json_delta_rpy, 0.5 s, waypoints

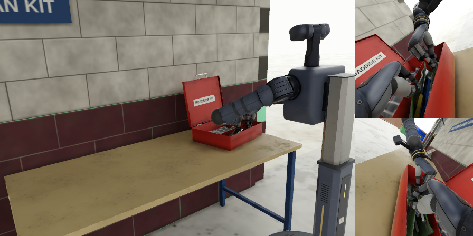R 555 -114 107, -11 27 -96, 7 96 26, 0, tips 15 41 125, 22 55 126, 7 45 63, -10 43 56, -22 42 51. L 587 -34 100, 35 -35 -87, -61 61 -50, 0, tips 16 -38 125, 17 -54 126, 7 -45 63, -10 -43 56, -22 -42 51. Base. Camera -775 1375 697, 80 -54 -25, -56 -82 -4

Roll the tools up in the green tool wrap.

{"right": {"position": {"x": 0.7, "y": -3.5, "z": 0.5}, "rotation": {"roll": 3.9, "pitch": 0.1, "yaw": -0.4}, "grip": 0.01, "thumb": {"thumb_x": 1.7, "thumb_y": 18.9, "thumb_z": -7.4}, "index": {"index_x": -2.4, "index_y": -19.1, "index_z": -7.9}, "middle": {"middle_x": 0.0, "middle_y": 0.1, "middle_z": 0.0}, "ring": {"ring_x": 0.0, "ring_y": 0.1, "ring_z": -0.2}, "little": {"little_x": 0.4, "little_y": -0.2, "little_z": 0.3}}, "left": {"position": {"x": -4.5, "y": -9.7, "z": 5.4}, "rotation": {"roll": -1.7, "pitch": -1.8, "yaw": 0.0}, "thumb": {"thumb_x": 1.4, "thumb_y": -19.8, "thumb_z": -7.8}, "index": {"index_x": 3.5, "index_y": 20.8, "index_z": -8.8}, "middle": {"middle_x": 0.0, "middle_y": 0.3, "middle_z": 0.1}, "ring": {"ring_x": 0.1, "ring_y": 0.4, "ring_z": 0.0}, "little": {"little_x": 0.5, "little_y": 0.0, "little_z": -0.1}}, "base": {"forward": 0.0, "left": 0.0, "turn_left": -0.1}}
